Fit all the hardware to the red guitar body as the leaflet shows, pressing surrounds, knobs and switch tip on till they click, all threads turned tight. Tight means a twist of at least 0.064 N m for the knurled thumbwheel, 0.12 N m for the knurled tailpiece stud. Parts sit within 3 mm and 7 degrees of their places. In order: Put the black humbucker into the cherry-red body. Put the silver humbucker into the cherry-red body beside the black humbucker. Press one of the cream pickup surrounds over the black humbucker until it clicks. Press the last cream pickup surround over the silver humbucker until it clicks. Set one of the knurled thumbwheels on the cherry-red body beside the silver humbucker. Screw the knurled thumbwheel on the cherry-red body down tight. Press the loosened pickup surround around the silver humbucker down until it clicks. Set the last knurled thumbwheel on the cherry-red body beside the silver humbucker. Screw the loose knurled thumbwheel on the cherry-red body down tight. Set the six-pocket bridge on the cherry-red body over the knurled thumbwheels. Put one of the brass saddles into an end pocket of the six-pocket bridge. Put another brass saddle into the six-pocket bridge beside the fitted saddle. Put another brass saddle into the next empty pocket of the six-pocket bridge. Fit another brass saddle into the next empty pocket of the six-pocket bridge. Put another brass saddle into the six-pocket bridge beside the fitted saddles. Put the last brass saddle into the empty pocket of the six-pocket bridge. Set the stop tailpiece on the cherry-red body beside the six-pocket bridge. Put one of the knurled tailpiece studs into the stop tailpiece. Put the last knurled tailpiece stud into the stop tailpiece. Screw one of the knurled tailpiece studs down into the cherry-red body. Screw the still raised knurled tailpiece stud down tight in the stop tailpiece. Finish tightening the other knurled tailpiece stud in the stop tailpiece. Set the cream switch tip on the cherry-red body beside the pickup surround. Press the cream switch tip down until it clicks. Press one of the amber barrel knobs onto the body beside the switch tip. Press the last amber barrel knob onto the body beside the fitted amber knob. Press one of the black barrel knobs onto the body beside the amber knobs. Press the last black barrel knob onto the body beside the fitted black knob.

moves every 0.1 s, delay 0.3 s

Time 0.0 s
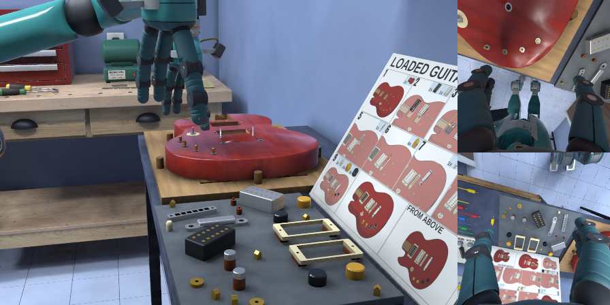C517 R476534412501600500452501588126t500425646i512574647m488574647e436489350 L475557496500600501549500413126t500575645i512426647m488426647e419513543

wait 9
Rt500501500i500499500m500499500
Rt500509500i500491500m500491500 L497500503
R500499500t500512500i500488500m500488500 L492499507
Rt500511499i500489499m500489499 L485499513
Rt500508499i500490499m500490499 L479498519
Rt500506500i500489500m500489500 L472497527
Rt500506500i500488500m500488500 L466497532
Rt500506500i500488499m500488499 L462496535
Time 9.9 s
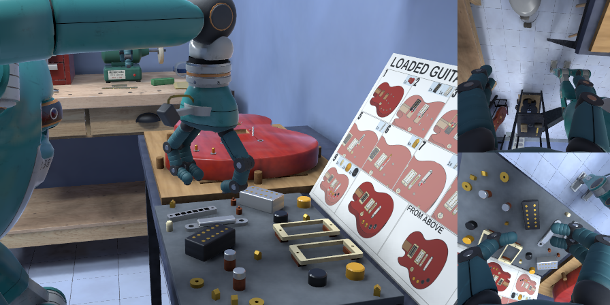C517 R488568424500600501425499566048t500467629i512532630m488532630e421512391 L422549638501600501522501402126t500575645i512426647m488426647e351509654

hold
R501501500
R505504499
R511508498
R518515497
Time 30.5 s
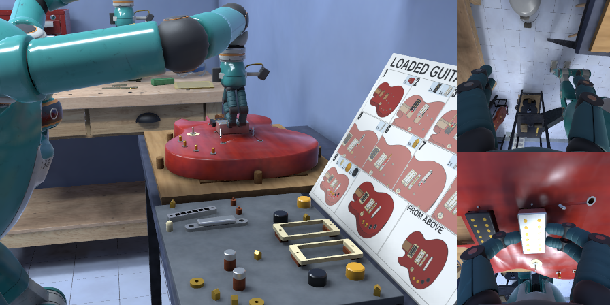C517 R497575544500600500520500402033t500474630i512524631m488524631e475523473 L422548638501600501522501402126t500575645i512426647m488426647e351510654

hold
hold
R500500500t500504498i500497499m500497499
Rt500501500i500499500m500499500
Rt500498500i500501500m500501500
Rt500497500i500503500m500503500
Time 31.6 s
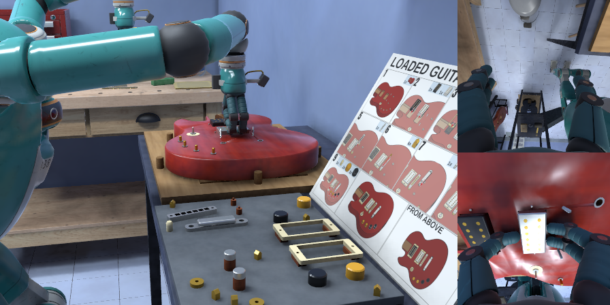C517 R497578544500600500520500402039t500471630i512527631m488527631e475525473 L422548638501600501522501402126t500575645i512426647m488426647e351509654

Rt500499501
R500496500
R500489500
R501481498
R502477492
R504478483
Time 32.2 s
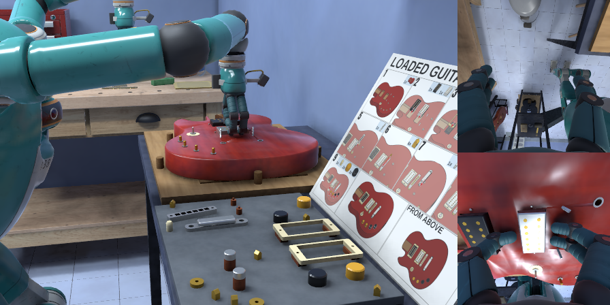C517 R497577543500600500520500402050t500466631i512533632m488532632e475525473 L422549638501600501522501402126t500575645i512426647m488426647e351510654

R506483473
R509489463
R511493455500500501500
R512495450
R512496448
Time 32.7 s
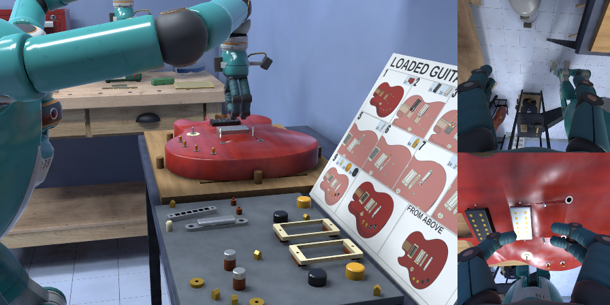C517 R499567536501600500520500402050t500466631i512533632m488532632e475520467 L422549638501600501522501402126t500575645i512426647m488426647e351509654

R512497447
R512499448
R512501448500499500500e487498462
R512502448
R512504448
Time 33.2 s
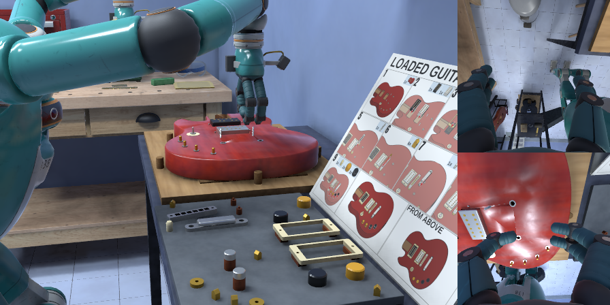C517 R505564510500600500520500402050t500466631i512533632m488532632e472519445 L422548638501600501522500402126t500575645i512426647m488426647e351509654

R512508448
R512510448
R512512449500499501500
R512513449
R512514449
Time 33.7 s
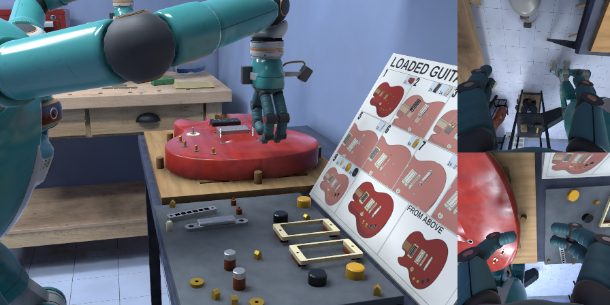C517 R512566481501600500521500402050t500466631i512533632m488532632e465520426 L422548638501600501522501402126t500575645i512426647m488426647e351509654

R511514450
R511515450
R511515453e490502489
R509516459e493501492
R507515469
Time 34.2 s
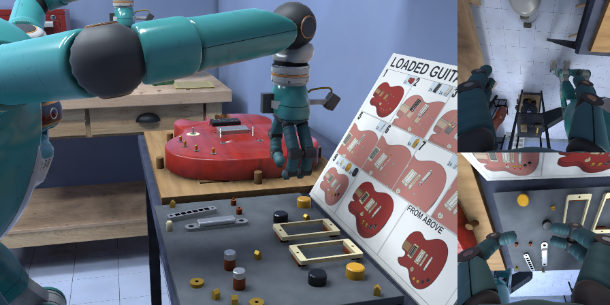C517 R519573453500600501522501402050t500466631i512533632m488532632e457523414 L422548638501600501522501402126t500575645i512426647m488426647e351509654

R504515481
R502513491
R501509498
R500505500
hold
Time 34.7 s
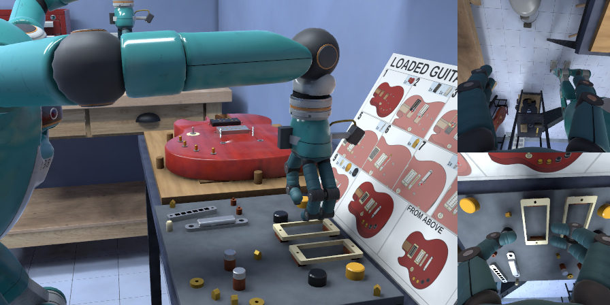C517 R524581434500600500522500402050t500466631i512533632m488532632e454525410 L422548638501600501522501402126t500575645i512426647m488426647e351509654

hold
hold
R501504501
R501508501
R501509501
R500506500
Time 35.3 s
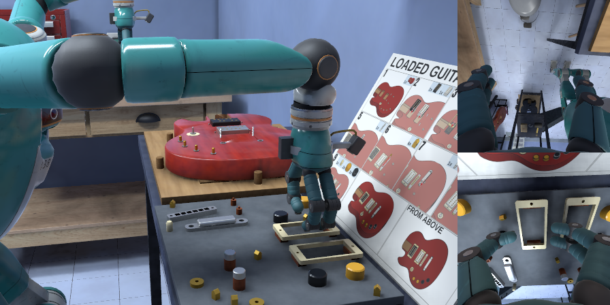C517 R524584433500600500522500402050t500466631i512533632m488532632e454525409 L422548638501600501522501402126t500575645i512426647m488426647e351509654

R500504500
hold
hold
hold
R500500500500499500500t500505499i500495499m500496499
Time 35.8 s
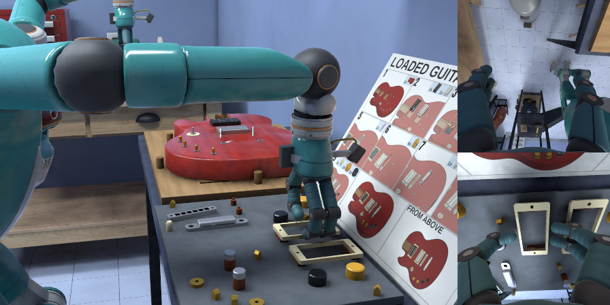C517 R524587434500600500522500402050t500466631i512533632m488532632e454527410 L422548638501600501522501402126t500575645i512426647m488426647e351509654

hold
Rt500504499m500496499
Rt500502499i500494499m500494499
Rt500507499
Rt500502500i500499500m500499500
Rt500504498i500499499m500499499
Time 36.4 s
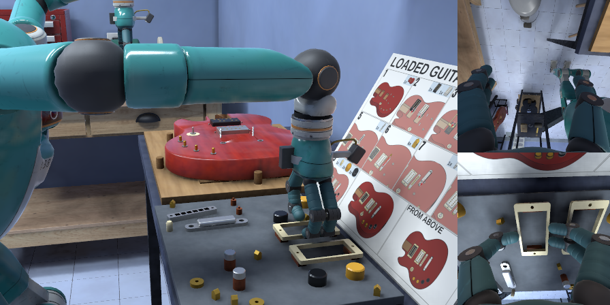C517 R524588434500600500523500403042t500470630i512529631m488529631e454527410 L422548638501600501522501402126t500575645i512426647m488426647e351509654

Rt500506497i500497498m500497498
hold
Ri500495499m500495499
Rt500506498
Ri500494498m500494498
Rt500507497
R500498500
R500492500
R500483502
R499477504
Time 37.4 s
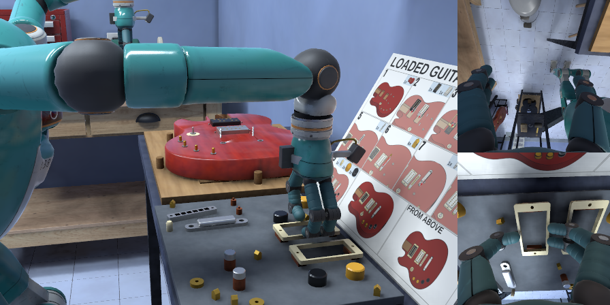C517 R524588434500600500523500403040t500471630i512528631m488528631e454527410 L422548638501600501522501402126t500575645i512426647m488426647e351509654

R498475511
R496477520
R493479532
R491483541500501500500
R490485548
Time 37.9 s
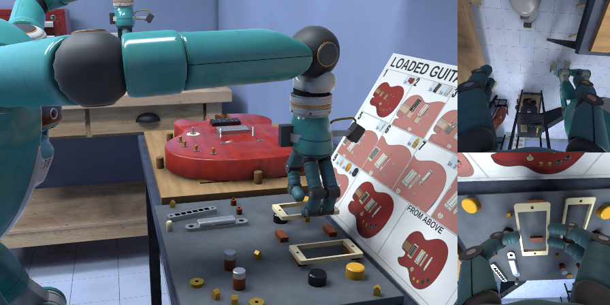C517 R524579436500600500523500403040t500471630i512528631m488528631e454524410 L422548638501600501522501402126t500575645i512426647m488426647e351509654

R489486551e511493516
R488487552
R488488553
R488490553
R488489553500501500500
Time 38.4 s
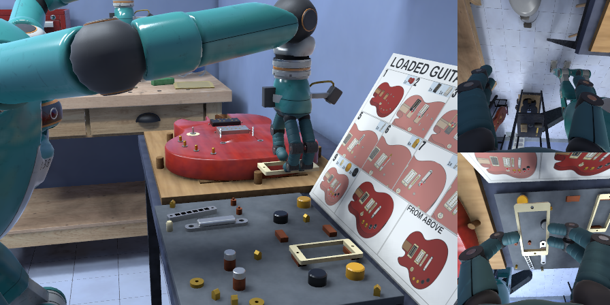C517 R518569458501600500522500402040t500471630i512528631m488528631e458521416 L422548638501600501522501402126t500575645i512426647m488426647e351509654

R488490553
R488492553
R488494553
R488496553e513494537
R488497554
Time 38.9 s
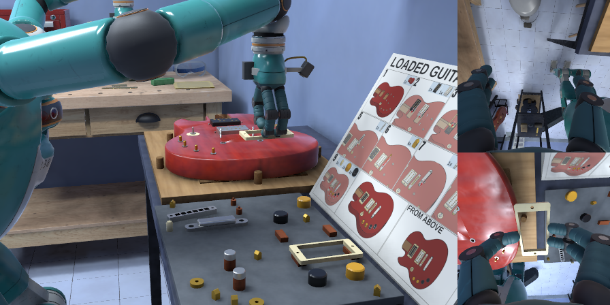C517 R511563487500600500521500402040t500471630i512528631m488528631e467519430 L422548638501600501522501402126t500575645i512426647m488426647e351509654

R488499554
R488501553
R488502553500501499500
R488502553
R488503553
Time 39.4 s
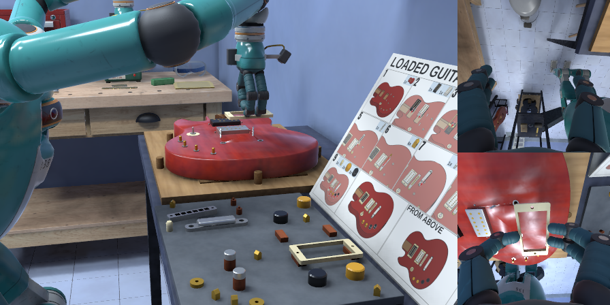C517 R504561517500600500521500402040t500471630i512528631m488528631e473517451 L422548638501600501522501402126t500575645i512426647m488426647e351509654

R488505553
R488506552
R489509545
R491513536
R494516524
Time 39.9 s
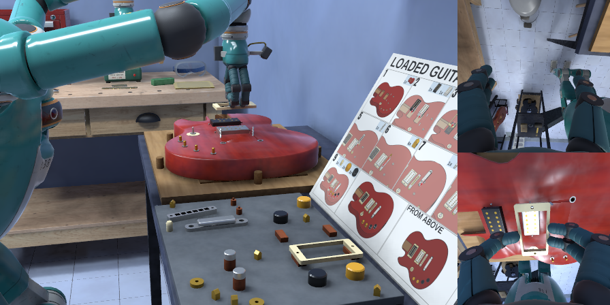C517 R498563546500600500520500402040t500471630i512528631m488528631e474518477 L422548638501600501522501402126t500575645i512426647m488426647e351509654

R497517512
R500514505
R500509501
R500505500
hold
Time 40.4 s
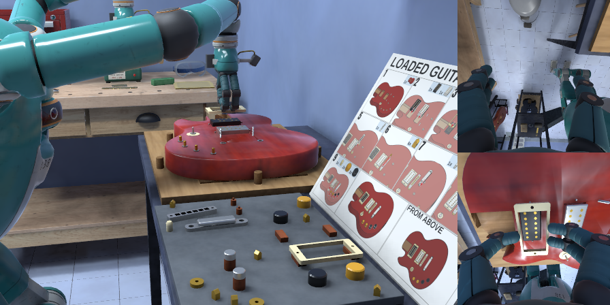C517 R493570563500600500520500402040t500471630i512528631m488528631e470521493 L422549638501600501522501402126t500575645i512426647m488426647e351509654

hold
hold
R500504500
R500507501
R500507501
R500505500
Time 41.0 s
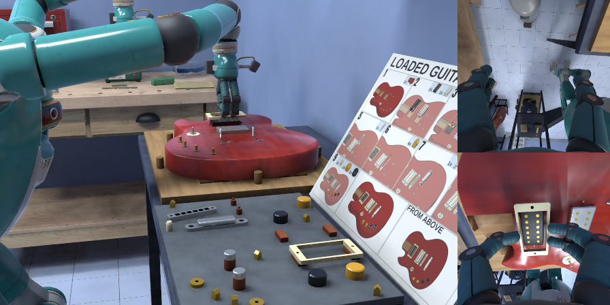C517 R493573563500600500520500402040t500471630i512528631m488528631e470522493 L422548638501600501522501402126t500575645i512426647m488426647e351509654

R500503500
R500502500
hold
hold
hold
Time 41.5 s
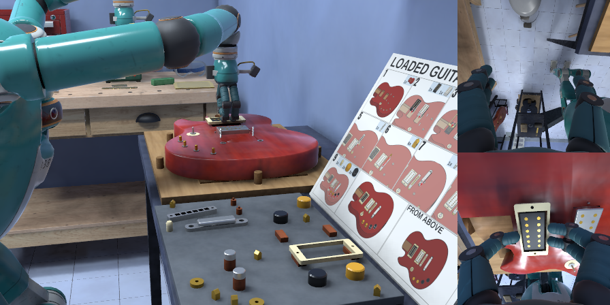C517 R493576563500600500520500402040t500471630i512528631m488528631e470524493 L422548638501600501522501402126t500575645i512426647m488426647e351509654

R500501500
R500504500
R500507500
R500509500
R500512500
R500516500
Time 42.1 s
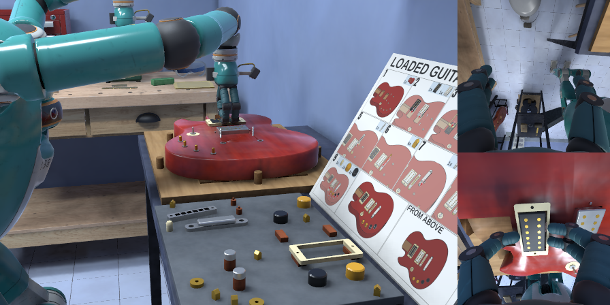C517 R493577563500600500520500402040t500471630i512528631m488528631e470525493 L422548638501600501522501402126t500575645i512426647m488426647e351509654

R500518500
R500518500
hold
R500516500
R500509500
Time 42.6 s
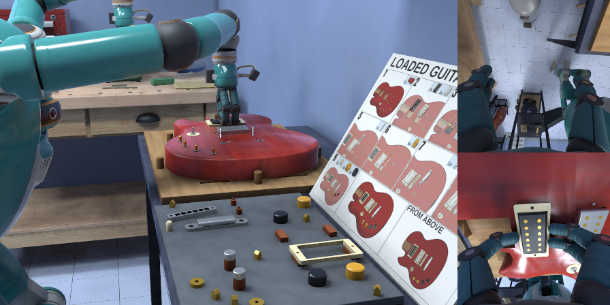C517 R493578563501600500520500402041t500470628i512528629m488528628e471525493 L421548638501600501522501402126t500575645i512426647m488426647e351509654

R500502500
R500498500
R500497500
R500497500
hold
hold
